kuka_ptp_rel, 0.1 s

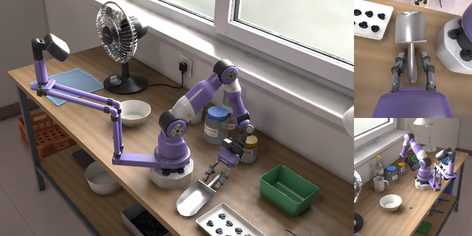R joints 62 42 123 44 61 -64, -47 -137 25, -65 52 -56, 55 83 13, 36. Camera -1056 -85 924, 84 6 -55, 8 -100 2

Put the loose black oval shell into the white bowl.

PTP_REL {A1 -0.46, A2 -1.79, A3 -0.34, A4 1.82, A5 1.45, A6 -1.90}
